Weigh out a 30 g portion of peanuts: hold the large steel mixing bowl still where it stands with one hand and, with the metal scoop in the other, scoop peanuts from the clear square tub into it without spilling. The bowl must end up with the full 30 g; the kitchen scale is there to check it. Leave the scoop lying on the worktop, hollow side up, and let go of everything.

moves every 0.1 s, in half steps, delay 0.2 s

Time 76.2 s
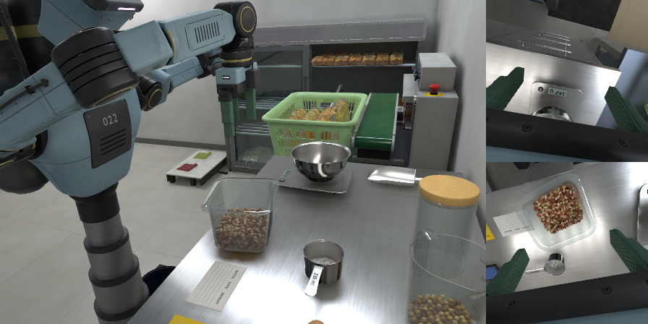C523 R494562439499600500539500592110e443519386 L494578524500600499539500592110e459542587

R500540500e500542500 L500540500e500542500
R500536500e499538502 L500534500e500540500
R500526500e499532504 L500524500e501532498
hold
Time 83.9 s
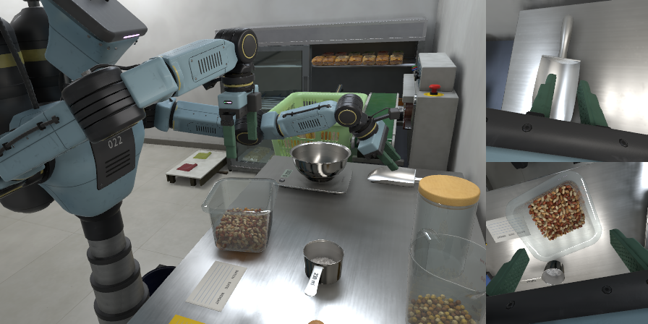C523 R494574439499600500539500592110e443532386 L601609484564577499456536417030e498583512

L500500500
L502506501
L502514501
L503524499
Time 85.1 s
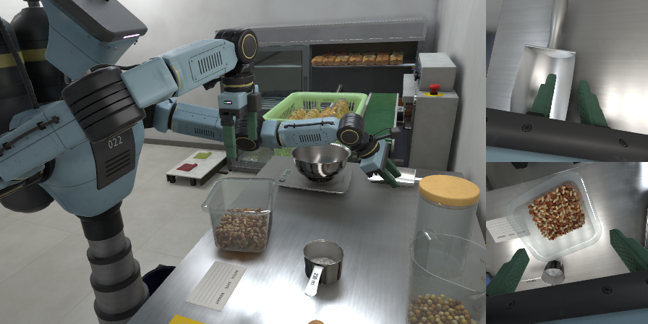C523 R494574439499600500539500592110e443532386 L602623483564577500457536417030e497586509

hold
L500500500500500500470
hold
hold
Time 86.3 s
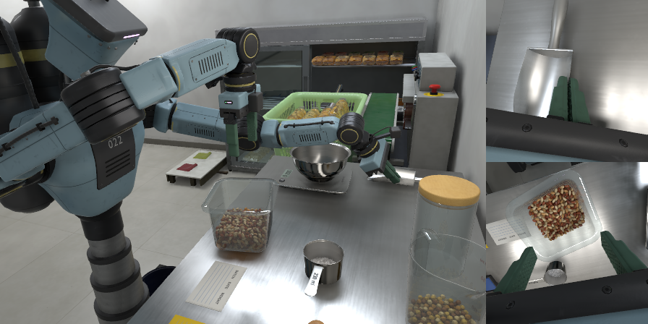C523 R495573438498600503544498590080e443532385 L602621483564577500457536417002e497586509

R518484477519530507500 L490422487499506497500
R518486475518530509500 L485414477499510497500
R518486475518530509500 L483412467499516497500e505474509
R518484475518532509500 L479408461500520496500
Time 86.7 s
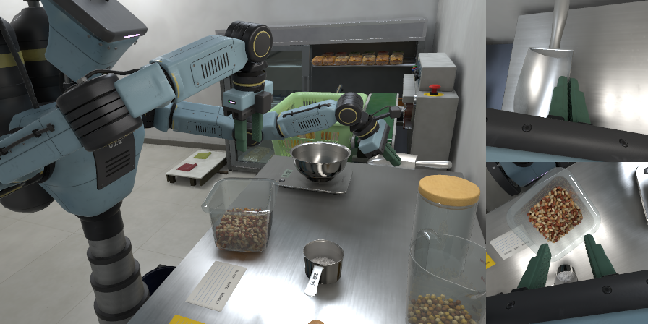C523 R497570434495599515560491580046e443534382 L601608482565576498455536418002e498583511

R518484475518532509500 L476406458500522496500
R518484475517532507500 L475408454497524497500
R518484475517532507500 L473412453497524497500
R520484476518530509500 L464422456498524495500
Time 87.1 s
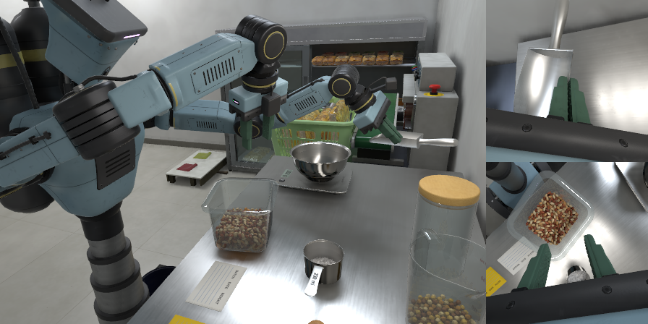C523 R502567428493595529578487562046e442536379 L596588474566574488445537425002e499577511

R520484476518530509500 L451440459498526493500
R521484474518532509500 L440466466498530495500
R521482474519532507500 L427484467498532495500e496538537
R522484476519530507500 L417494470498534495500e494546538
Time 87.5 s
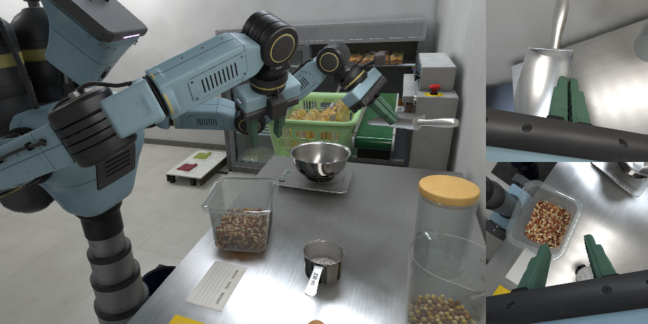C523 R506563422496590544592486536046e442538376 L587570463565571472432538438002e499573511

R520484476518530509500 L413500470498536495500e491546533
R521484474516532508500 L413502470498536495500
R524482473517532507500 L412504472498536495500
R524482473519530507500 L410504471496536494500
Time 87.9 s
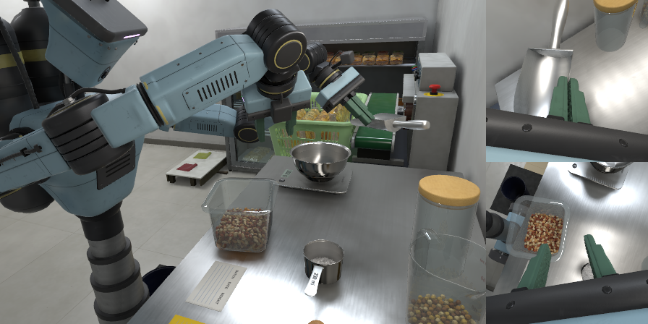C523 R511559416502583556599489512046e441539373 L569568457559567455420541457002e498582518

R521484474518530509500 L412502472496536494500
R520486476516530508500 L410502471498536495500
R518486477515526506500 L408502470498536495500
R513488484511518504500 L410502471498536495500
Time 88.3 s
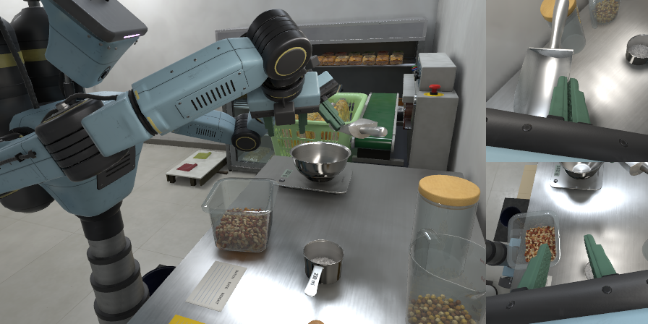C523 R516556410512575565599496487046e440540370 L549568450548563439413545479002e496591522

R510492491507512503500 L411502474498536495500
R505498498 L419502477498532495500
R501500498 L429502478497528497500
L446500483497520497500
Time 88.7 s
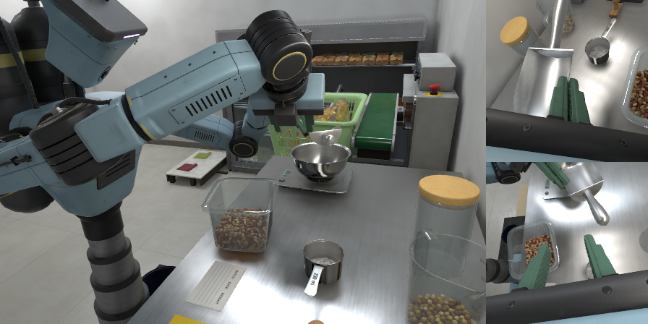C523 R519554407518570569597500474046e439541368 L530568445533560427413549501002e493596523

L465500491498514499500
L484500496
hold
hold
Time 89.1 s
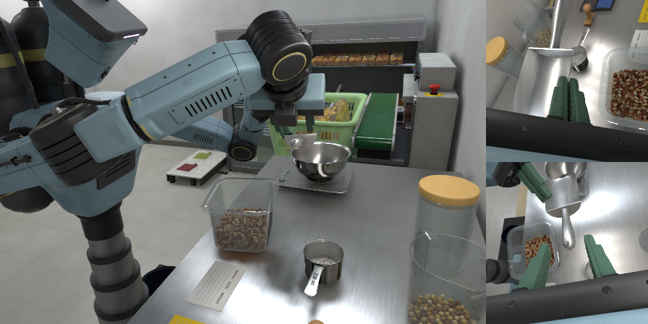C523 R519554407518570569597500475046e439541368 L519568442524559422415551512002e492599522

hold
R501506503501502503500
R502512507500502504500 L500500500499500497500
R502522512502502507500
R502530516503502508490
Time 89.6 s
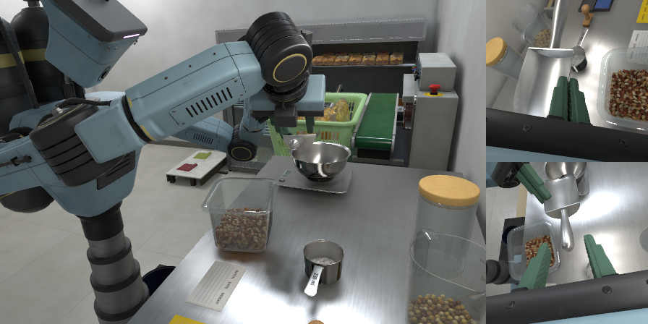C523 R519555407518570569596501474046e439541368 L519568442523559422415551512002e492599522

R505534519505504509500
R506536522503504508500
R505534526502502507500e507512505
R505528526501500503500e505506504
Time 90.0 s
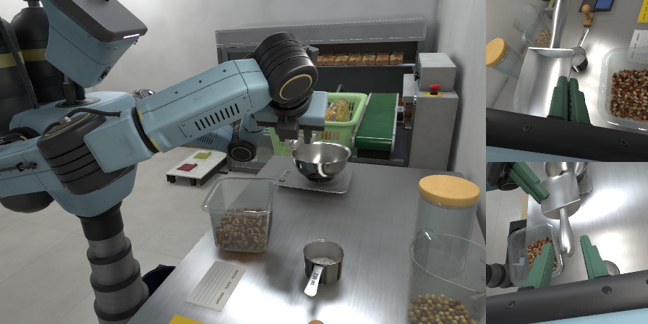C523 R520561411515570570596508472036e440544368 L519569442524558422415551512002e492600522

R505522521
R502516516
R502510512
R502506505
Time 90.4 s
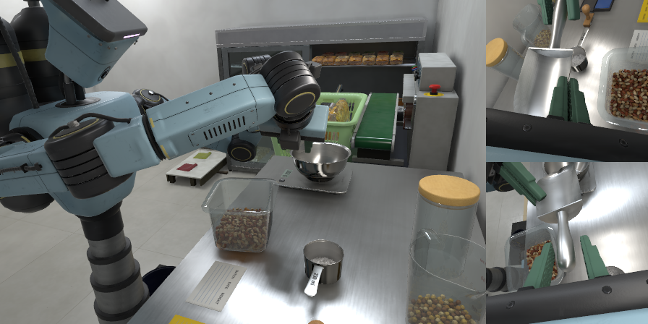C523 R521567416514569571595510472036e441547369 L519569442524558422415551512002e492600522

hold
hold
R500500500500500500464
hold
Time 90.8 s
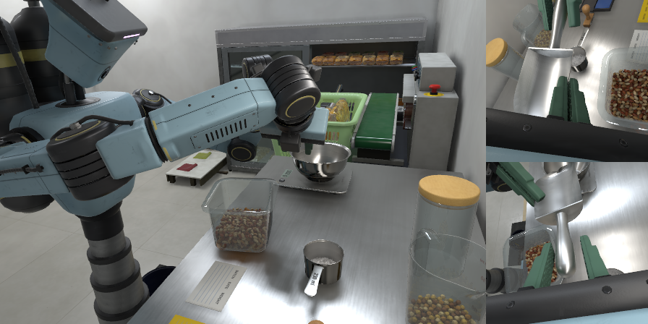C523 R521568417514569571595510472036e442548369 L519569442524558422415551512002e492600522

hold
L498498499
hold
R500500500
hold
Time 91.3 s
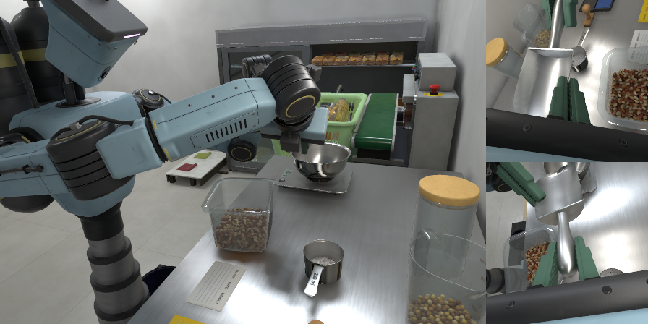C523 R521568417514569571595510472022e442548369 L519569442524558423415551512002e492600522

hold
R500500500 L500500500500502500524
hold
L500500500
hold
L499496504
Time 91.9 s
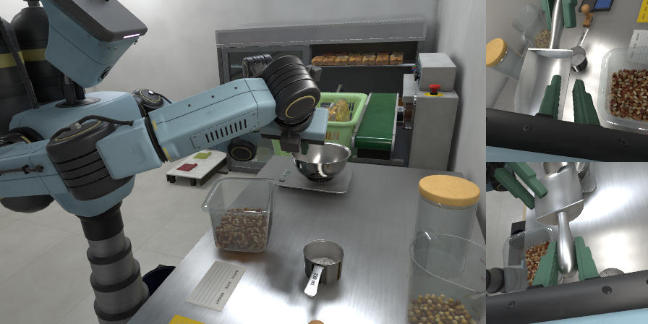C523 R521568417514570570595510472022e442548369 L519569442524559422415551513025e492599522

L496492509
L494482521500498500500
L493474534499498502500
L496472543502496505500
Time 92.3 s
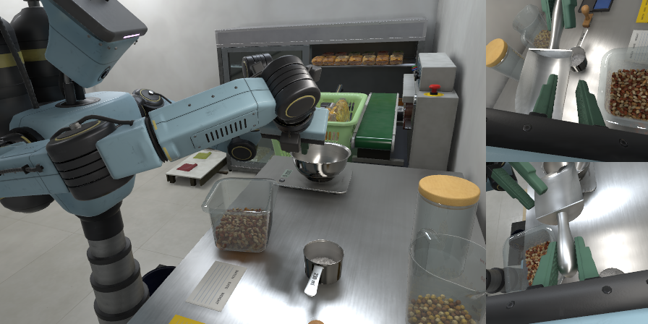C523 R521568417514570570595510472022e442547369 L519568442523558422415551513026e492599522

L504480549503490510500
R493498497497500501500 L516488553505486515500e505474543
R483494493493498502500 L524500553507482520500e504468555
R465488484487496501500 L531508551506478524500e501472548
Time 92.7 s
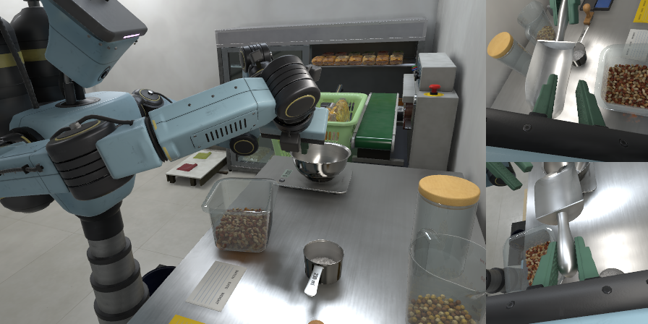C523 R521568417514570570595510472022e442547369 L518562451525560424413548509026e493595527

R446486472478496500500 L534510550505476526500e498474544
R432478465471494502500 L534510550508474524500e497470546
R422474463467492502500 L533512552508474524500e496468543
R417474461464492503500 L534514554508476524500e495466541
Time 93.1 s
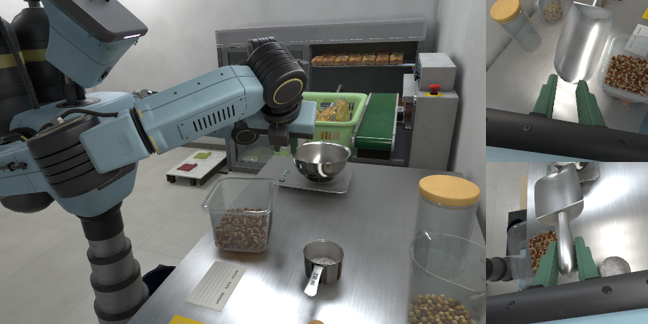C523 R514566414512577562596507473022e437543364 L525563463525568431405532497026e494589537

R415474458464494503500 L535512553508476524500e495460541
R425480462464494503500 L534510550508476524500e496464531
R437490473464494505500 L533510552508476524500e496474522
R455504489464494505500 L534514554507476526500e496468522
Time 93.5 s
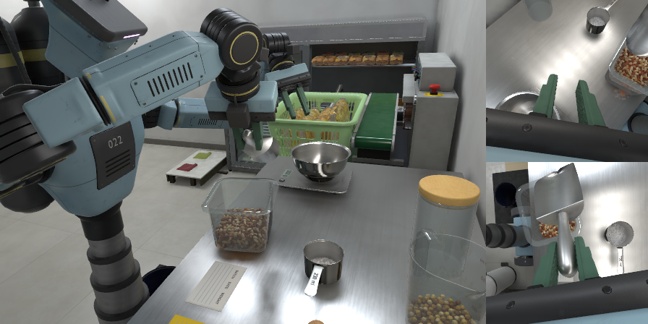C523 R496561406508591540597502476022e426533356 L532566474523576440403514480026e492582547

R477522504465496508500 L536518555508474524500e492470527
R492534514467500508500 L537526558508474524500e493472523
R501536520470500505500 L540532563508476524500e493480519
R503530519474500505500 L544536569508476524500
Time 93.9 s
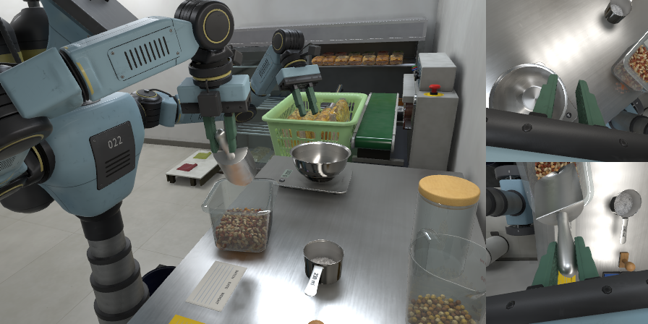C523 R486561402504598517598499480022e423526357 L539568484519583447406498465026e491575552

R503520514481500503500 L544540569508476524500
R502512507491500501500 L544544569508474524500
L546544570508474524500
L543544564508476523500
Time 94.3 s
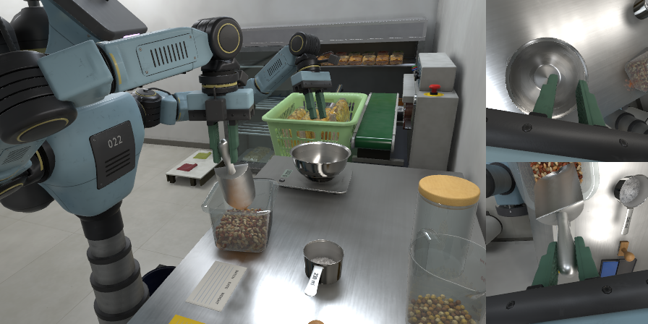C523 R486568406499600494598500480022e428524365 L549577500510589455418482446026e491572554

L541544559509478521500
L536544551506482517500
L529544535504488512500
L519538518504494506500
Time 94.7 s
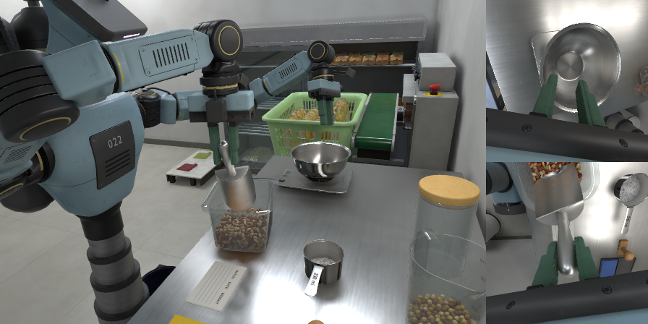C523 R486569406499600493598499480022e428524365 L559587515501592461434471431026e493569550

L511526504504496501500
L506516500
L503508499500500500500
L500502500
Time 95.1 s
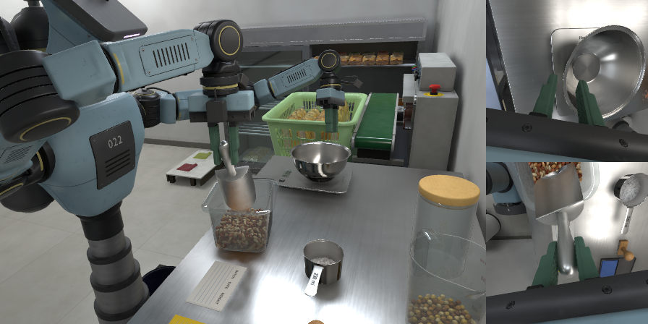C523 R486569406499600493598500480022e428524365 L563595520497593463440469426026e494569547

hold
hold
L501504498
L500512496
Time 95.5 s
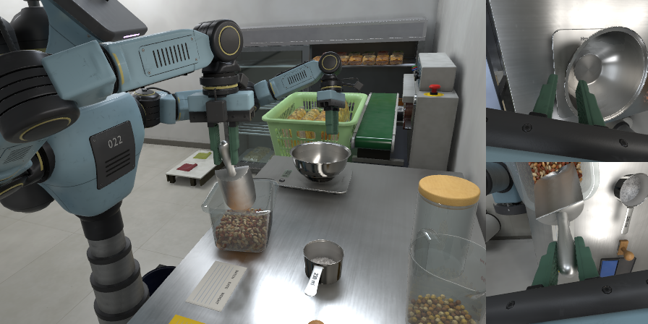C523 R486569406499600493598500480022e428524365 L563596520497593463440469426026e494569546

L497522490
L497528486
L497532486
L499530487
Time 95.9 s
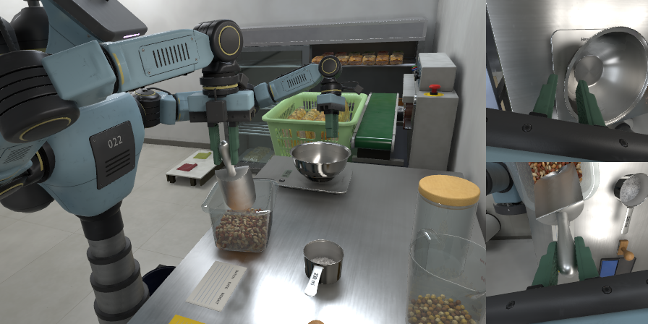C523 R486569406499600493598500480022e428524365 L563599518497593463440469426026e494571547

L500526489
R499500502 L499520491
R500504504497500501500 L498512495
R502512507493500502500 L499508497501500498482
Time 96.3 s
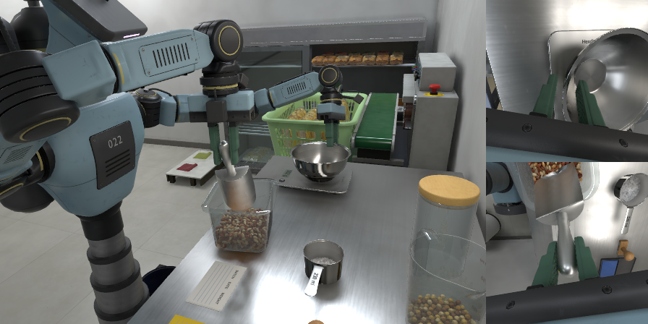C523 R486569406499600493598500480022e428524365 L563605515497593463440469426026e494575547

R503522510490500503500
R502528512488500502500
R502532512488500502500
R502534512493500502500
